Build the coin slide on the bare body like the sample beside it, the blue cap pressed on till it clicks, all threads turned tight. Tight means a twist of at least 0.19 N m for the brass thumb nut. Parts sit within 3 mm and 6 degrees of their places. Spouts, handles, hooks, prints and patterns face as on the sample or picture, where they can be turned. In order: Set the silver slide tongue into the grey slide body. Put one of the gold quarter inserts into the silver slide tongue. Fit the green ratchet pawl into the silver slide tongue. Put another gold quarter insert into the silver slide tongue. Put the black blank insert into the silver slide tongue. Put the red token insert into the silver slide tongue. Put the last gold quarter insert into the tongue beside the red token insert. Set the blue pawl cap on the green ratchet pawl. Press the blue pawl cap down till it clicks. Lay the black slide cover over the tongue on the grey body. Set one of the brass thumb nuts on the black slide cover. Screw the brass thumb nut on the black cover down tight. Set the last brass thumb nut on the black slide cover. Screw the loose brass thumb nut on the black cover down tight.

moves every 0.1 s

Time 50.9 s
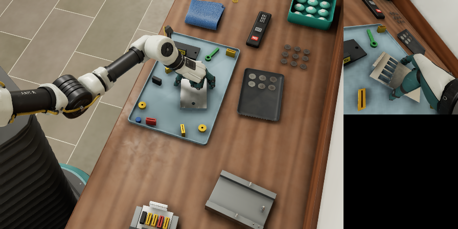C557 R516794471502600500600498497096t515488623i523606624m506606625r490540566l478539560e426745423

R499504500
R499498500
hold
hold
hold
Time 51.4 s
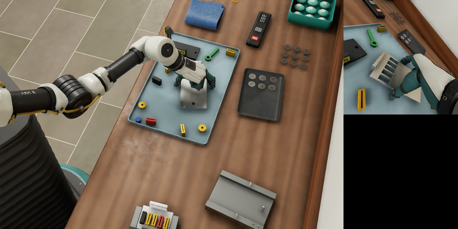C557 R516794471502600500600498497096t515487623i523606624m506606625r490540566l478539560e426745423

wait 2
Rt500501500i500499500m500499500
Rt500505501i500492501m500495500
Rt500506501
Rt500508501i501493500m500495500
Rt500506501i501495500m500495500
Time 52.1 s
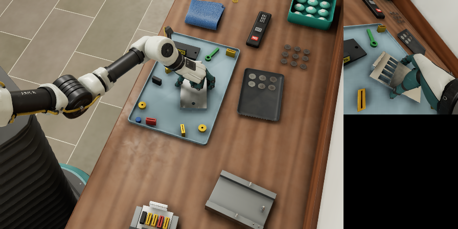C557 R516794471502600500600498497093t515492623i523598625m506602625r490540566l478539560e426745423

Rt500502501i500499500m500495500
Rt500499501m500495500
Rm500494501
Rm501494500
R498499500t500506502i500495501m500497500
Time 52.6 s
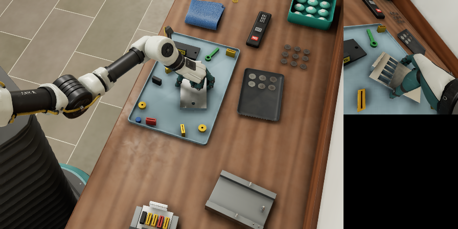C557 R516794471502600500600498497090t515491624i523597625m506596625r490540566l478539560e426745423

Rt500518503i500490501m500492500r500501498l501500498
Rt501530503i499485501m500487499r500500497
Rt501531503i499485501m500486499r500500497l501500497
Rt501530502i499484501m500485499r500500497
Rr500500497l501500497
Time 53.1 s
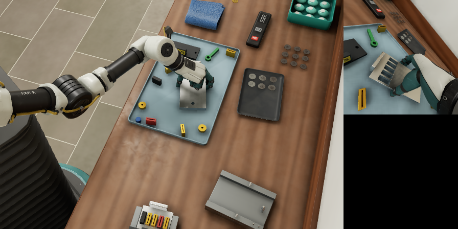C557 R516794471502600500600498497084t515496625i524594626m506594625r490540562l479539557e426745423

Rm500485499r500500497
Rr500500497l500500498
Rr500501497l500500498
R500496499
R501483494499498500500l500501498
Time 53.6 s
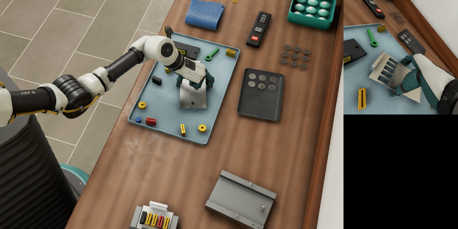C557 R516794471502600500600498497083t515496625i524594626m506594625r491540558l479540553e426745423

R503469487499496500500r499501498
R507462474500492499500
R509465461500488499500
R511474452500485500500t501528502r500502499l500501499
R513480450500484500500
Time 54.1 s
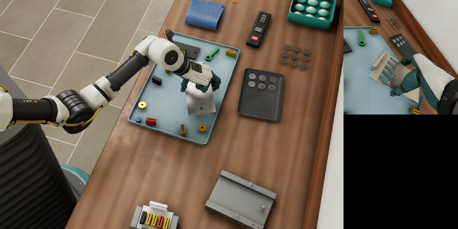C557 R520781456502600500599498513083t515496625i524594626m506594625r490542556l478541552e428751412

R513486449499483500500
R513489449499483500500
R512491449500484500500
R512493448500484500500
R512495447500483499500
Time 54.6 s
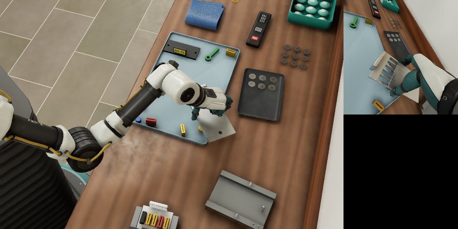C557 R527777430502600500591498541083t515496625i524594626m506594625r490543556l478541551e437754383

R513496447500483499500
R513496448500484500500
R513496449500484500500
R512496449500484500500
R512497448499484500500
